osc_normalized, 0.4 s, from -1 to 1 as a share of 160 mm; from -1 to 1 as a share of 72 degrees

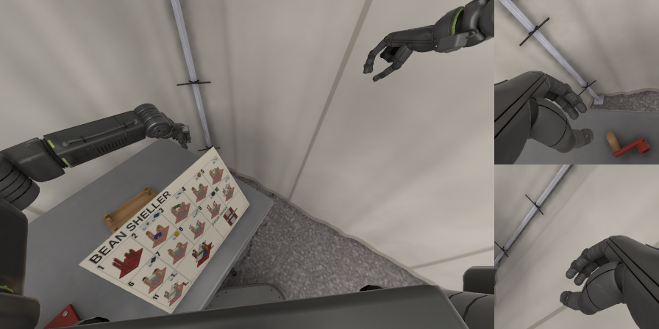R 542 -360 1230, 28 10 -96, 90 33 29, 16, tips 13 25 105, 20 53 105, 5 54 105, -8 34 55, -18 33 50. L 630 181 957, -1 -11 -99, -100 2 1, 20, tips 12 -23 104, 20 -56 105, 6 -56 105, -8 -34 55, -18 -33 50. Base. Camera 131 -8 1405, 64 -6 -77, -9 -100 0

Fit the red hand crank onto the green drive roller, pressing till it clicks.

[0.000, 0.000, 0.000, 0.000, 0.000, 0.000, 0.61, 0.000, 0.000, 0.000, 0.000, 0.000, 0.000, 0.000, 0.000, 0.000, 0.000, 0.000, 0.000, 0.000, 0.000, 0.000, 0.002, 0.003, -0.557, 0.000, 0.000, 0.000, 0.51, 0.000, 0.000, 0.000, 0.000, 0.000, 0.000, 0.000, 0.000, 0.000, 0.000, 0.000, 0.000, 0.000, 0.000, 0.000, 0.000, 0.000, 0.000]
